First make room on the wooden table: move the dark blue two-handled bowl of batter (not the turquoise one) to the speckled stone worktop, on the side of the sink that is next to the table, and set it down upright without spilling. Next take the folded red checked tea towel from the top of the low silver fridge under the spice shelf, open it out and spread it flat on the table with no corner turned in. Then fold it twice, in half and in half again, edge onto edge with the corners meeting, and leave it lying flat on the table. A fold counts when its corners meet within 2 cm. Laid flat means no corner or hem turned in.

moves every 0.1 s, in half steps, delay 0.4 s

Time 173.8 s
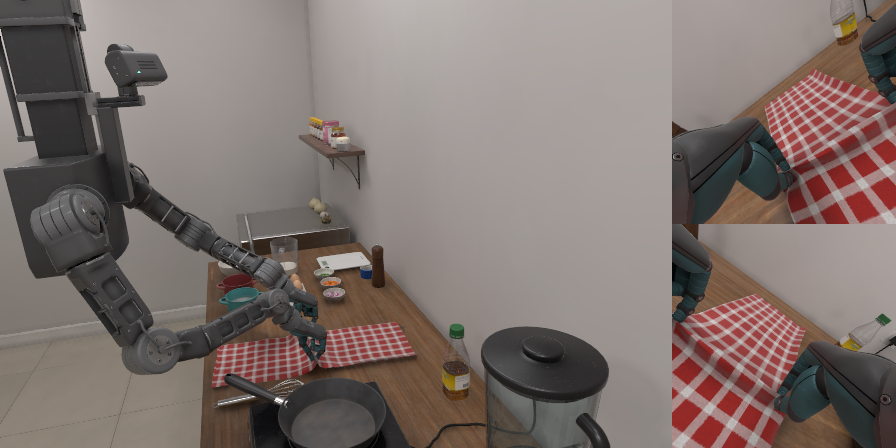C517 R472694553502600500598498518000t515539623i517553624m507545562r490544556e388641477 L464694600502600500402502482000t514460622i517445624m506455563r489456556e365627648

R451404493500500504500e504496484 L449402490500500504500
R445408492497500506500e503496490 L445406490499500506500
R441410492497500506500e502498498 L441410490499500506500
R435414491497500506500 L435414489499500506500
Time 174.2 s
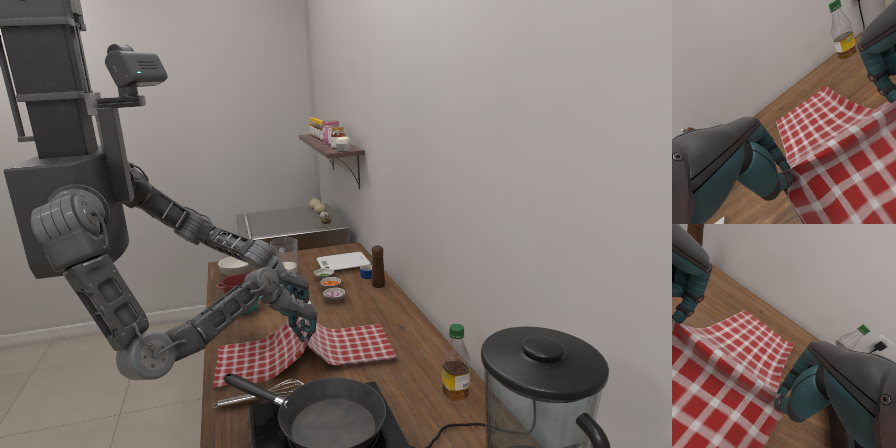C517 R466677553501600500598499518000t515539623i517553624m507545562r490544556e387641474 L458678598502600501402502482000t514460622i517445624m506455563r489456556e363624654

R433416489499500508500 L433416489499500508500
R433416489499500508500 L431416488499500510500
R437420489497500508500 L437420491499500508500e509480513
R454442493497500506500 L452442493499500506500
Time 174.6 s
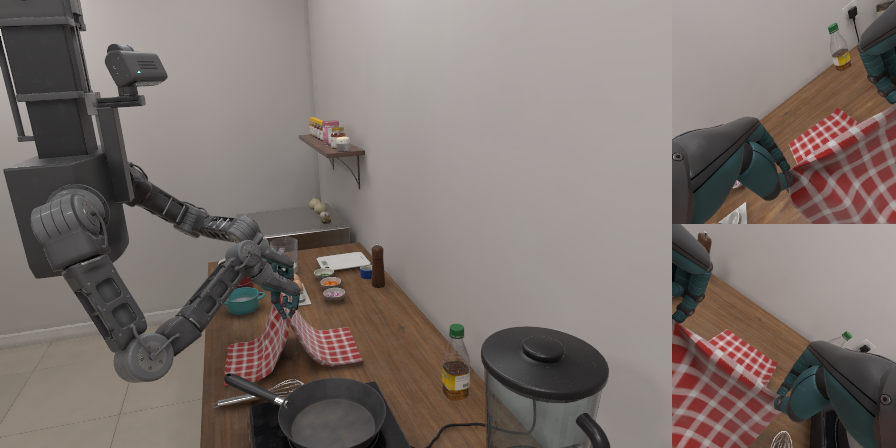C517 R452656550498600499598502518000t515539623i517553624m507545562r490544556e387641472 L445656596499600500402499482000t514460622i517445624m506455563r489456556e361619661

R472466497 L472466495
R484480496500500504500 L482480496500500504500
R484480496 L484482496
R487472511502496500500e562460469 L486480498
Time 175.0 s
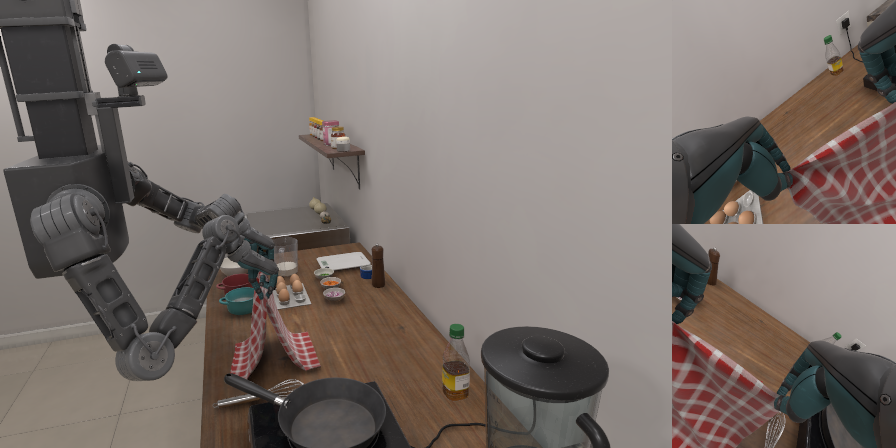C517 R439639548494600499598506518000t515539623i517553624m507545562r490544556e389641475 L431639593494600499402494482000t514460622i517445624m506455563r489456556e362616663

R485476508e626400413 L486480498500500502500
R489484487498502504500e623386407 L489480495
R488488479e568424447 L487480495500500502500i506529484
R475476491499502506500e540450480 L474474497500500504500
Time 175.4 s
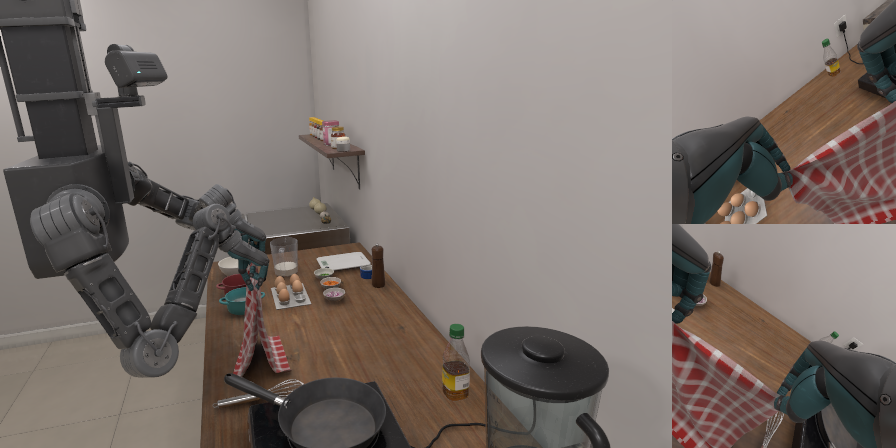C517 R435635547492600498598508518000t515539623i517553624m507545562r490544556e389641476 L427635593493600499402493482000t514460622i517445624m506455563r489456556e362615663

R460456498499500506500e560420484 L462456498499500506500t505470485e517476506
R459446491e570398482 L458446493e527458513
R469454489498502504500e556410484 L466456494500500504500e526454517
R477474493e531446493 L476474497t505469485e519466512
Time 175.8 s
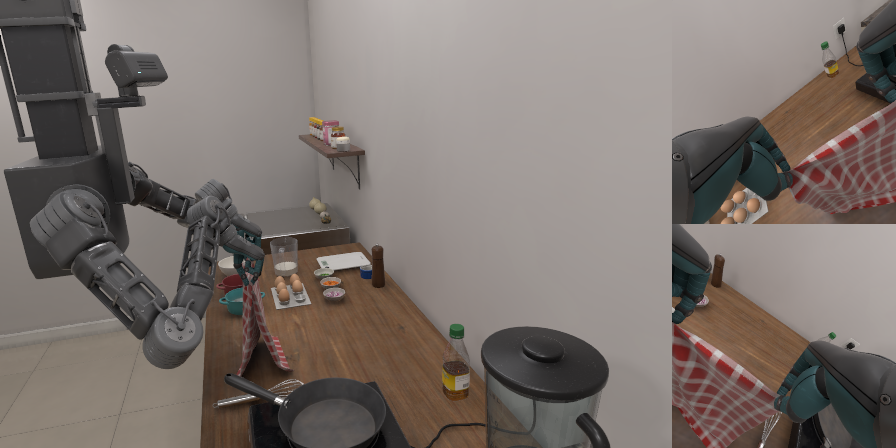C517 R432631546491600498598509518000t515539623i517553624m507545562r490544556e409623462 L424631592492600499402492482000t514461622i517445624m506455563r489456556e363615663

R488488499e512474497 L488488501i506530483e507482507
R498496500500500502500
hold
Lt505469484
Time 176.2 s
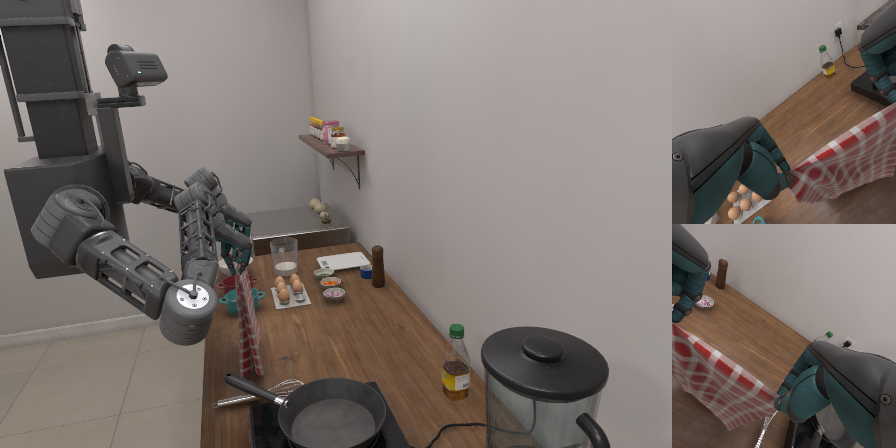C517 R424621545489599497598512517000t515539623i517553624m507545562r490544556e422605459 L416622590489599498402489482000t514461622i516445624m506455563r489456556e368607666

hold
hold
hold
hold
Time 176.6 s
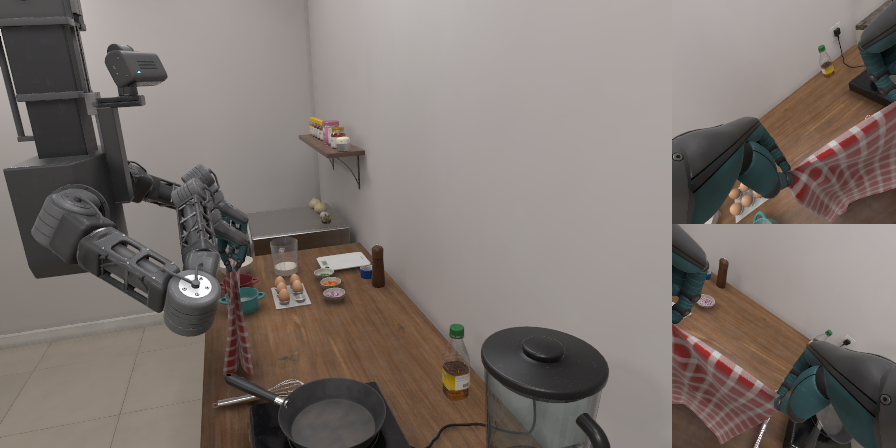C517 R423621545488599497598513517000t515539623i517553624m507545562r490544556e423604459 L415621591488599498402488482000t514460623i517445624m506455563r489456556e368606666

hold
L500500500
hold
hold
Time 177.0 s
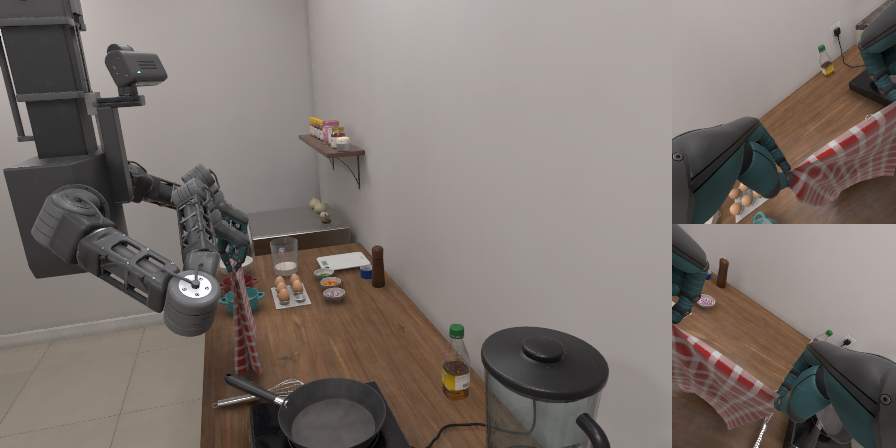C517 R423621545488599497598513517000t515539623i517553624m507545562r490544556e423604459 L415621591488599498402488482000t514460623i517445624m506455563r489456556e368606666

hold
hold
hold
hold
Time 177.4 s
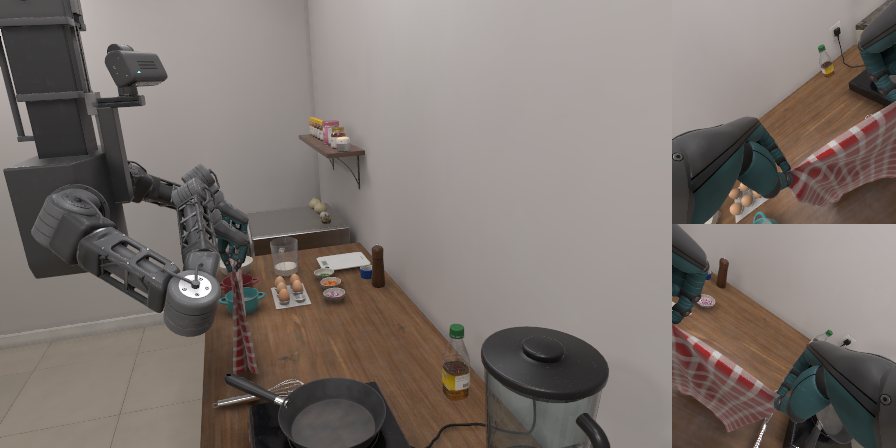C517 R423621545488599497598513517000t515539623i517553624m507545562r490544556e423604459 L415621591488599498402488482000t514460623i517445624m506455563r489456556e369606666

hold
hold
hold
hold
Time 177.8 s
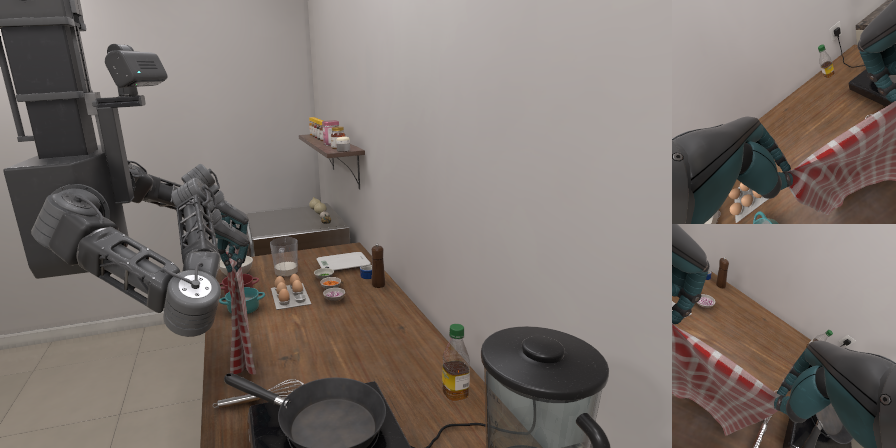C517 R423621545488599497598513517000t515539623i517553624m507545562r490544556e423604459 L415621590488599498402488482000t514460623i517445624m506455563r489456556e369606666

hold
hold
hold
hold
